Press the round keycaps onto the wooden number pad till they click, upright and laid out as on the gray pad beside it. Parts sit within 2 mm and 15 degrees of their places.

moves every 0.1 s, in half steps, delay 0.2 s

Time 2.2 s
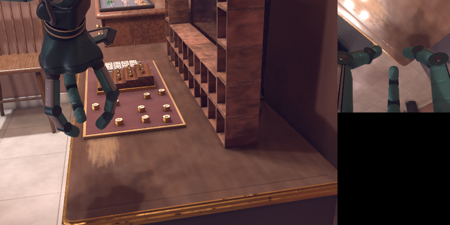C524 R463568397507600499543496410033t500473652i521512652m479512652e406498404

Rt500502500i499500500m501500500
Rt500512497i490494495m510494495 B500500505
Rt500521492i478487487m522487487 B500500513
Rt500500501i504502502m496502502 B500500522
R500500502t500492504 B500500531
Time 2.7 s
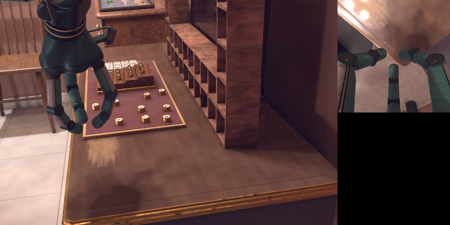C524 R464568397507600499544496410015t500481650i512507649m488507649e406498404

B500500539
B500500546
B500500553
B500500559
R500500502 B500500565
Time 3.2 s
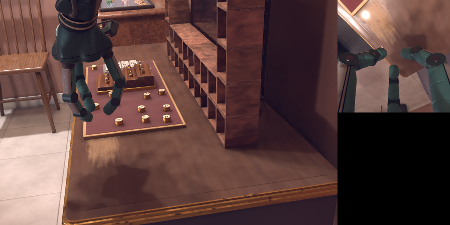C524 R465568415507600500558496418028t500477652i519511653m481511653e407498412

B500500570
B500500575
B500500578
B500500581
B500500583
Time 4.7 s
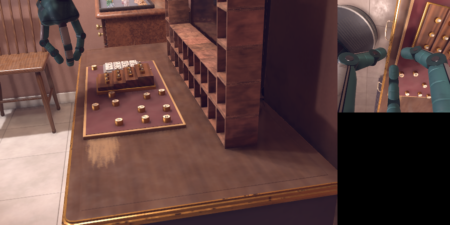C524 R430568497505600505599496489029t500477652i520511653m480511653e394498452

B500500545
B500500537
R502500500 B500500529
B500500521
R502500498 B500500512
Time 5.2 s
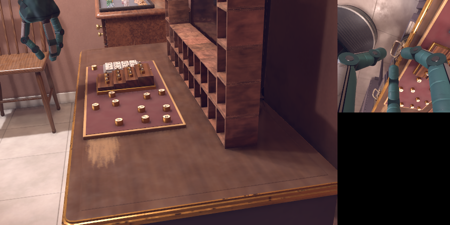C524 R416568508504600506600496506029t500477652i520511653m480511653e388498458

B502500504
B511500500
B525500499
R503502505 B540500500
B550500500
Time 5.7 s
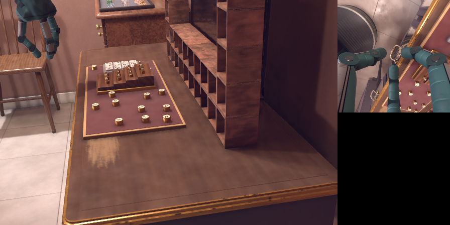C524 R415567511504600507600495508029t500477652i520511653m480511653e388498460

B556500500
B557500500
B552500500
B542500501
B528500501
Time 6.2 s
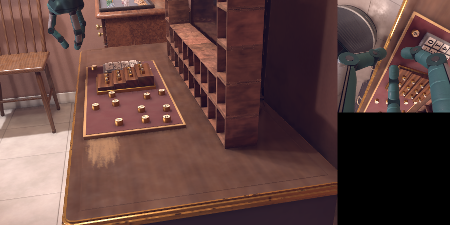C524 R431568539504600506600496508029t500477652i520511653m480511653e402498488

B512500500
hold
hold
hold
hold
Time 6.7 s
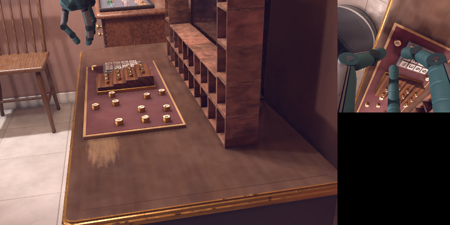C524 R433568545504600506600496508029t500477652i520511653m480511653e406498494

hold
hold
R500508500e500510500
R498522498e500524500
R498534498e500536500
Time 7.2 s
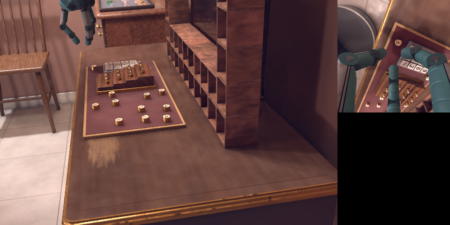C524 R434568545504600506600496508029t500477652i520511653m480511653e406498494

R500534500e500536500
R502524502e500526500
hold
hold
hold
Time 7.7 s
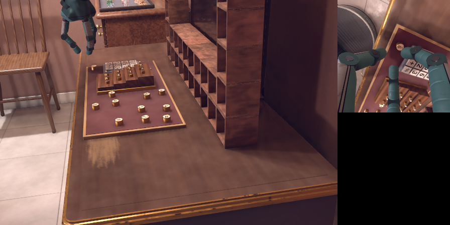C524 R434575545504600506600496508029t500477652i520511653m480511653e406506494

R498500498
hold
R506508503498502502500
R515520509491504507500
R520530512488504508500
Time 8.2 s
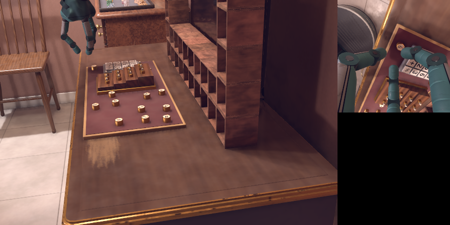C524 R434576545503600505600496507029t500477652i520511653m480511653e406506495

R520534512493504505500
R515530509
R508514503
hold
hold
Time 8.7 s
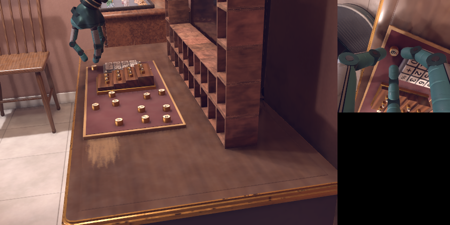C524 R438583547500600500600500505029t500477652i520511653m480511653e415500503

hold
hold
R500514500
R498528500
R498528500
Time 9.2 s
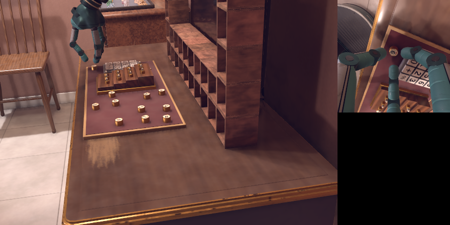C524 R438584547500600500600500505029t500477652i520511653m480511653e415500503

R500522502
R502514502
R500508500t500503500i497498500m503498500
Rt500505500i495497500m505497500
Rt500505500
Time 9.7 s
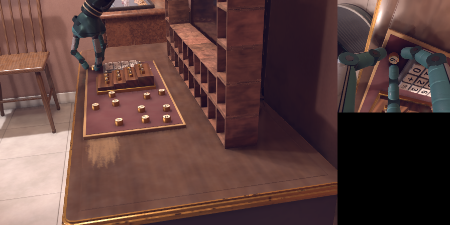C524 R438589547500600500600500505027t500478652i519511653m481511653e418497506

Rt500505500i495497500m505497500
R500502500t500505500i495497500m505497500
Rt500505500i495497500m505497500
Rt500502499i496498498m504498498
Rt500506496i490494494m510494494
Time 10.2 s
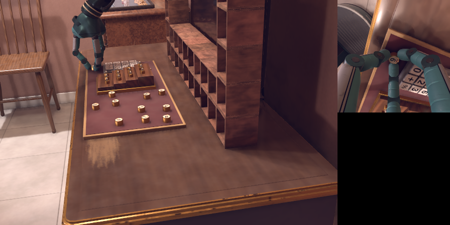C524 R438589547500600500600500505015t500485653i514508653m486508654e418497506

Rt500511494i484491490m516491490
Rt500512493i483490489m517490489
R498498500t500512494
R498482500
R500464500500498498500t500511495
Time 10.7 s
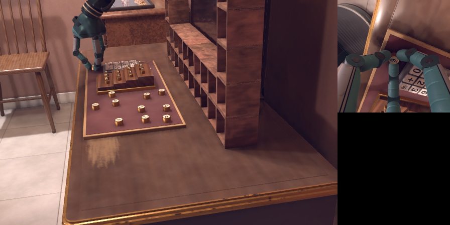C524 R438589547500600500600500505012t500486651i512507652m487507652e417497506

R507460493507488493500m516491490
R513466482514470488500
R526470468516442478500
R538472456513416470500
R541474450506404464500
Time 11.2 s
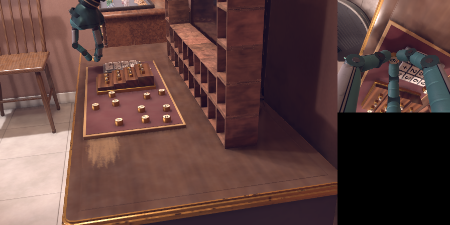C524 R441580544508599510596490527012t500486652i512507652m487507652e409504497

R543478450500404464500
R545482451486404473500
R547486451470404485500
R550488456464404496500
R550492456463402506500
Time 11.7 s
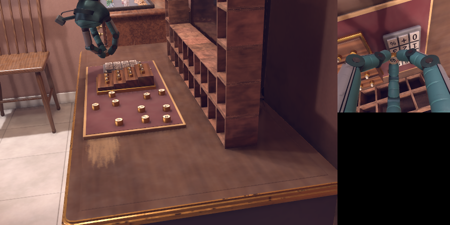C524 R453574531518597518535476591012t500486652i512507652m487507652e403508489

R550494456467400513500
R548494453473400518500
R547494451482400511500
R547494451493400503500
R547494451498400498500
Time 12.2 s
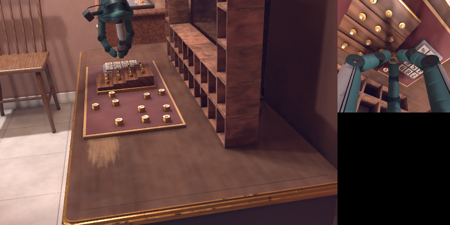C524 R464573519500600501457499590012t500486652i512507652m487507652e407506491

R547494451500400498500
R542496456500408498500
R537498462503420496500
R529498472503442496500
R519500483500464498500
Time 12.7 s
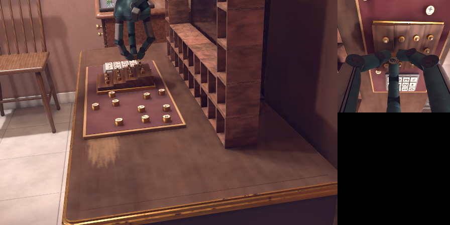C524 R475571507499600500403499525012t500486652i512507652m487507652e402510480

R509500493498482498500
R502500498
hold
hold
hold
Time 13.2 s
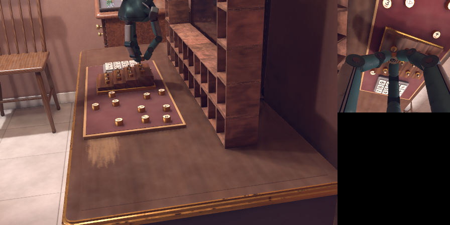C524 R479571504501600500400501501012t500486652i512507652m487507652e401510477

hold
R498500500
hold
R498500500
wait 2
R502516500t500514492i480489487m520489488
R502530500t500522486i471483477m529483478
R502528500t500525484i467481473m532481474
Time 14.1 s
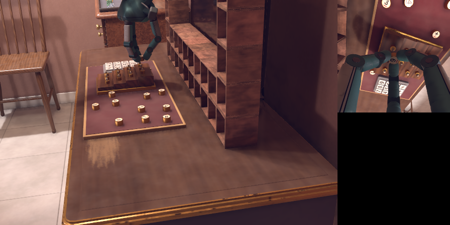C524 R479572504500600500400500501012t500486652i512507652m487507652e401510477

R502520500i467481472m533481473
R500516500
R500516500
R498518500
R498520500
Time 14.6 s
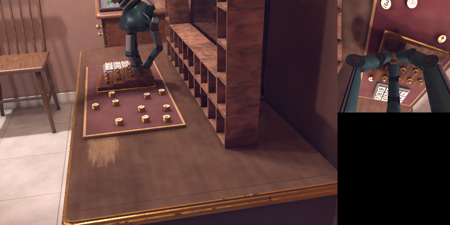C524 R479578504501600500400501501011t500487651i512507652m487507652e401510478

R498526500
R498528502
R498528502499502504500
R496524499
R496512499
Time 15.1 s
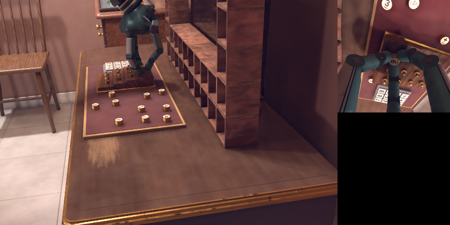C524 R480579504502600500400502501010t500488650i512507652m487507651e402510478

R494502501500500502500
R496496501
R496494499
R496494499
hold
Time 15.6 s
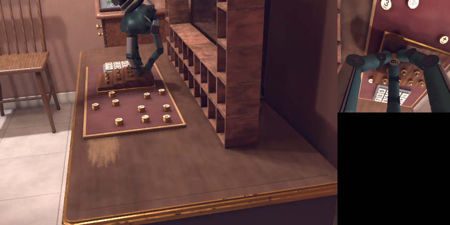C524 R479579504500600500400500502011t500488650i512507652m487507652e402510478

R496494501
hold
Rt500519489i474485481m526485481
Rt500507497i490494495m510494495
Rt500499500i501500500m499500500
Rt500499500
Rt500499499i501500499m499501499
Rt500499499i501501499m499501499
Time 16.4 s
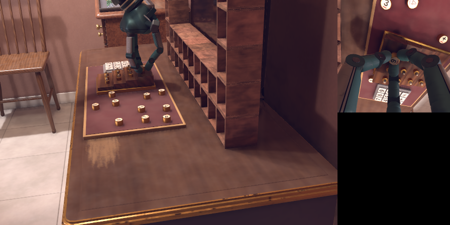C524 R479578504500600500400500502015t500485651i514508653m486508653e402510478

Rt500496500i505503500m495503500
Rt500494500i505503500
Rt500494501
Rt500497501
R500498500
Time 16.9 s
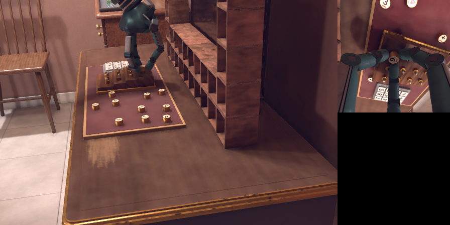C524 R479578504500600500400500502026t500479651i519511652m482511652e401510478

R500484500
R500472502
R501472516500506500500
R502482535500516500500
R506492570500532500500
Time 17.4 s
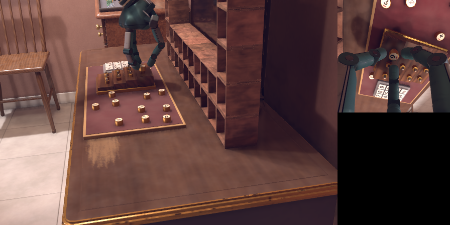C524 R479575504500600500400500502028t500477652i520511652m481511652e401510478

R507500601500544502500
R508504607500546500500
R506514594500542500500
R503538567500530500500
R501560541500518500500
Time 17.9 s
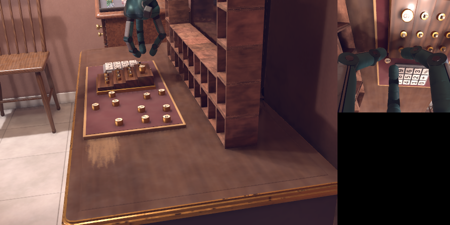C524 R480573523500600500405500531028t500477652i520511652m481511652e411505490

R499550518
R501522504502504500500
hold
R498500498
hold
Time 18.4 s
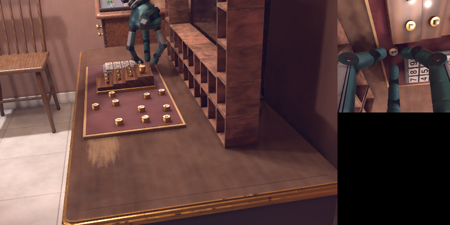C524 R481583534500600500411500546028t500477652i520511652m481511652e420498502

Rt500501500i499500500m501499500
R500510502t500502499i498499499m503498499
R499524504500502500500t500501500i500500501m501500500
R501526504t500502499i497498499m503498499
R500524502500502500500t500507497i491495496m508495496
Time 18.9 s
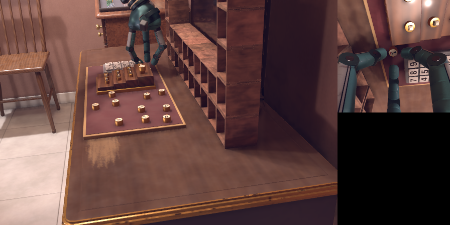C524 R480584534500600500411500546027t500478652i519511652m482511652e420497502

R500516500t500499500i499500500m500500501
R500510500t500502500i497498499m503498499
Rt500499502i504502502m499501502
R500500500t500502501m502499501
Rt500502501
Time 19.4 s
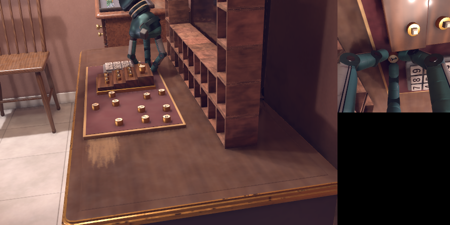C524 R481589534500600500412500547018t500481651i515508651m486508651e426492507

Rt500504501m503498501
Rt500504500m504498500
Rt500505500m504497500
Rt500502499m501499499
Rt500504498i494497498m506497497
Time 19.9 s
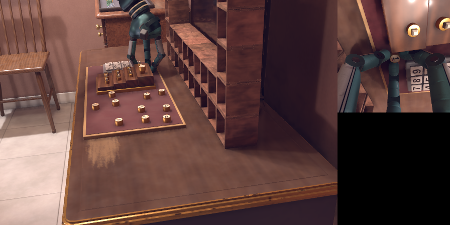C524 R481589534500600500412500547016t500485653i518510652m488507653e425492507

Rt500507496i488493495m511494493
Rt500510495i485491492m515492491
R500488500
R500470500t500507496i489494494m510495494
R500456500t500507497
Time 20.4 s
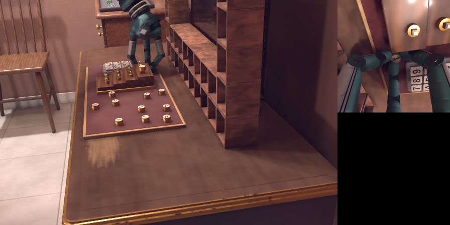C524 R480589534500600500412500547012t500488652i517510652m490506652e424494506

R498446500
R496452497500512500500
R495466495500528500500t500508496i487493494m512494494
R489476490500556500500i488493494m511495494
R482478487500584500500t500507497i489494495m510495495
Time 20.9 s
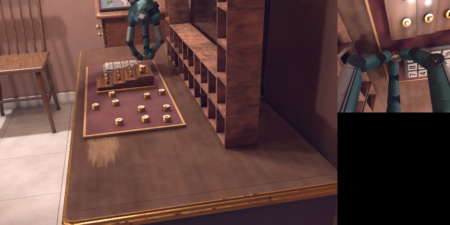C524 R480577534500600500415500553012t500488652i517510652m490506652e418499501

R479480482502600498500t500508496i487493493m512494493
R477484480507606493500t500509495i485492492m513493492
R475488478514606488500t500511494i484491491m515493491
R473488477523604486500m515493491
R475488478529602485500t500510495m515493491
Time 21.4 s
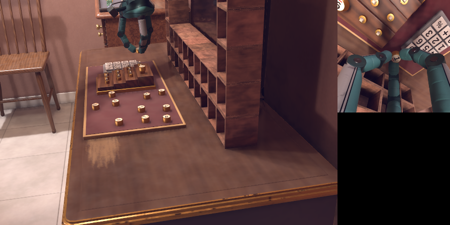C524 R475572530505600504481497598012t500488651i517510651m490506652e420498501

R475490478535602486500m515493491
R475494478538602490500i484491491m515493491
R475494480539600496500m515493491
R477498480536598506500m515493491
R479502480532598517500m515493491
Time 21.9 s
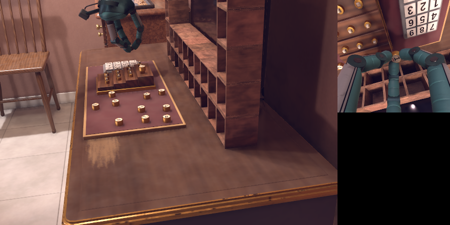C524 R469570525526595517559470575011t500488651i517510651m491505652e411505490

R479506482523598530500m515494491
R481508483516598539500m515494491
R483512483506594539500m515494491
R484512485498586538500i483491491m515494492
R488514490492564533500m515494492
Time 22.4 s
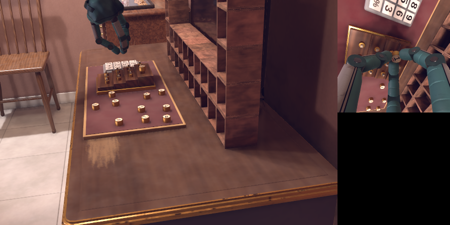C524 R463571519522597513597481482011t500488651i517510651m491505651e408508481

R495514495489542529500m515494492
R496510497491520519500t500508496i485492492m514495493
R500504500495506507500t500506497i488494494m510497495
Rm511497495
R498500500500500500500m511497495
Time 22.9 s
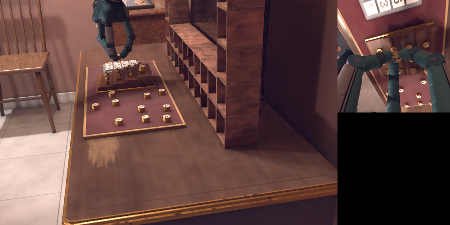C524 R460574517500600500582500443012t500488651i517510651m490506652e414506482

Rt501507496i487493493m512496493
R498512498500504500500t501513493i480489488m520492488
R497528495500508500500t501517491i475486484m524490484
R497530495i475486484m523490484
R498522498m523490484
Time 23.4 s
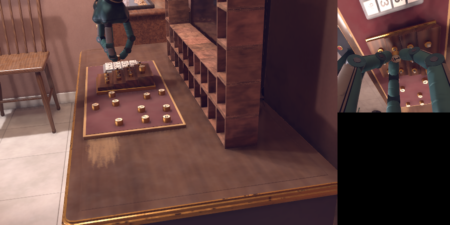C524 R460576516500600500581500442011t500488651i517510651m491505652e414506482

R500516500t501516491m523490485
R500516502500502500500t501516491m523490485
R500516502t501516491m523490485
R500518500t501517490i473485482m525490483
R500524500t501520488i471484479m528488480
